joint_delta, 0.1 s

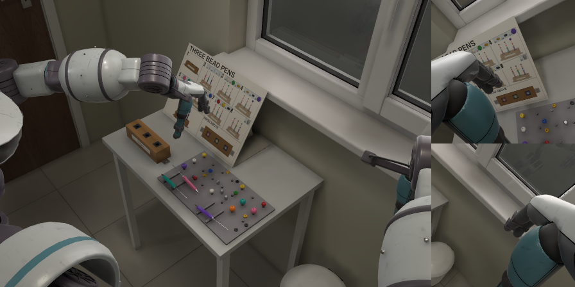R joints 60 105 -20 110 97 -61 16, 594 -582 1176, 0 0 -100, 100 0 0, 119, tips 21 -14 152, 30 130 154, 6 130 155. L joints 106 37 -75 108 48 -85 67, 777 56 983, 0 0 -100, -100 0 0, 119, tips 22 14 152, 30 -130 154, 6 -130 154. Torso joints 415. Base. Camera -52 -571 1823, 62 40 -67, 55 -84 0

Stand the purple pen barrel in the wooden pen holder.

R502501497499502501498500 L500499500501499499501500 B511520479
